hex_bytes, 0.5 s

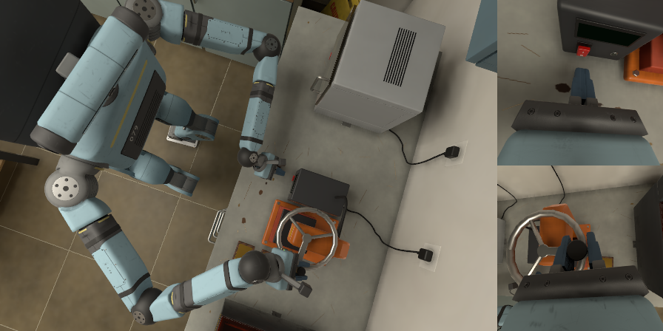R 151 838 -184, 76 63 -17, -22 0 -98, 24. L 133 1155 119, 74 62 -27, -34 0 -94, 0. Camera 1207, 1 99 13, 100 -1 0

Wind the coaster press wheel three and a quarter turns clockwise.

5D346B557800800800CC0800802800800800800FF5
